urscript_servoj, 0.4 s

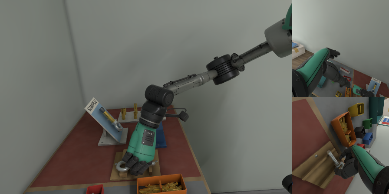R joints 48 42 -56 91 52 -61 -63, 563 -189 37, 50 -38 -78, 4 91 -41, 20, tips 15 22 124, 16 71 125, 6 44 74, -10 40 66, -22 39 59. L joints 100 52 -38 131 71 -102 117, 393 118 569, 49 -63 -60, -82 -56 -8, 96, tips 15 12 123, 21 -106 124, 4 -106 125, -13 -107 122, -28 -104 102. Torso joints 308. Base. Camera 531 255 398, -4 -94 -33, -100 7 -7
servoj([0.8370, 0.7290, -0.9805, 1.5922, 0.9161, -1.0639, -1.1012]) # right
rq_move(201) # right
set_thumb([0.015, 0.022, 0.124]) # right
set_index([0.016, 0.071, 0.125]) # right
set_middle([0.006, 0.044, 0.074]) # right
set_ring([-0.010, 0.040, 0.066]) # right
set_little([-0.022, 0.039, 0.059]) # right
servoj([1.7407, 0.9142, -0.6555, 2.2817, 1.2345, -1.7803, 2.0405]) # left
rq_move(0) # left
set_thumb([0.015, 0.012, 0.123]) # left
set_index([0.021, -0.106, 0.124]) # left
set_middle([0.004, -0.106, 0.125]) # left
set_ring([-0.013, -0.107, 0.122]) # left
set_little([-0.028, -0.104, 0.102]) # left
set_torso([0.308])
set_base([0.000, 0.000, 0.0000])

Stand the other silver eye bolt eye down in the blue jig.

servoj([0.8352, 0.7176, -0.9828, 1.5532, 0.9208, -1.0411, -1.1273]) # right
set_index([0.015, 0.071, 0.125]) # right
set_ring([-0.010, 0.040, 0.065]) # right
set_little([-0.021, 0.039, 0.059]) # right
servoj([1.7404, 0.9133, -0.6565, 2.2808, 1.2335, -1.7796, 2.0401]) # left
set_base([0.000, 0.000, 0.0002])
